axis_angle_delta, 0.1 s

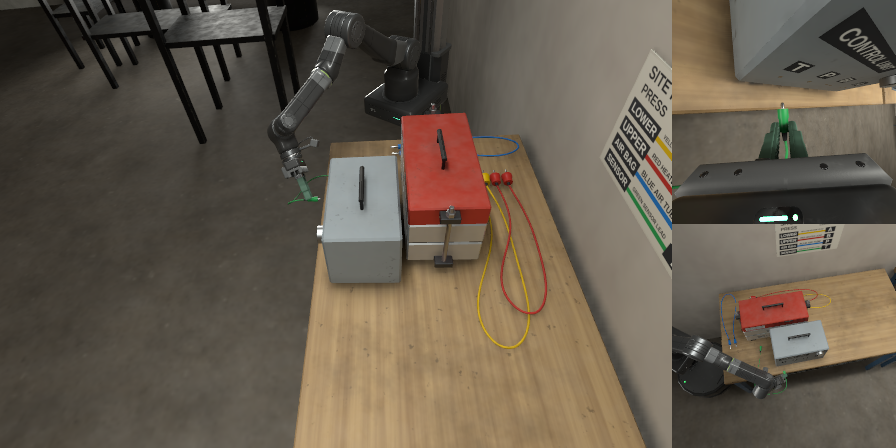R 807 158 929, 27 64 -72, 60 47 64, 12. Base. Camera 1393 907 1800, -46 -50 -73, -65 75 -10

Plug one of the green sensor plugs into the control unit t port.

position: 0.0 0.0 0.0; rotation: -0.64 0.75 -0.17 0.1; gripper: 0.0
base: 0.0 0.0 0.0
